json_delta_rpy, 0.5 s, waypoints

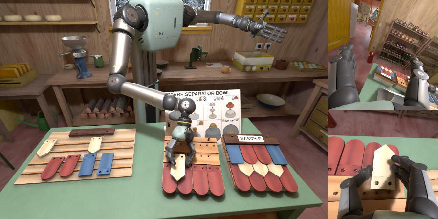R 616 -402 106, 36 -55 -75, -65 -73 23, 43, tips 0 -34 145, 23 27 146, 0 27 146, -23 35 147. L 626 265 542, 84 -54 -7, -50 -81 30, 126, tips 0 76 145, 23 -74 147, 0 -74 147, -23 -74 147. Base. Camera 902 -771 654, -60 59 -54, 70 72 0

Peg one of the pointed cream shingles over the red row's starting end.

{"right": {"position": {"x": -16.6, "y": 15.7, "z": -2.2}, "rotation": {"roll": -1.5, "pitch": -2.6, "yaw": 1.8}, "grip": 0.22, "thumb": {"thumb_x": 0.0, "thumb_y": 4.7, "thumb_z": -1.0}, "index": {"index_x": 0.0, "index_y": -1.2, "index_z": 0.0}, "middle": {"middle_x": 0.0, "middle_y": -1.1, "middle_z": 0.0}, "ring": {"ring_x": 0.0, "ring_y": -8.2, "ring_z": -0.9}}, "left": {"position": {"x": -0.2, "y": 0.1, "z": 0.1}, "index": {"index_x": 0.0, "index_y": -0.1, "index_z": 0.0}, "middle": {"middle_x": 0.0, "middle_y": -0.1, "middle_z": 0.0}, "ring": {"ring_x": 0.0, "ring_y": -0.1, "ring_z": 0.0}}, "base": {"forward": 0.0, "left": 0.2, "turn_left": 0.0}}
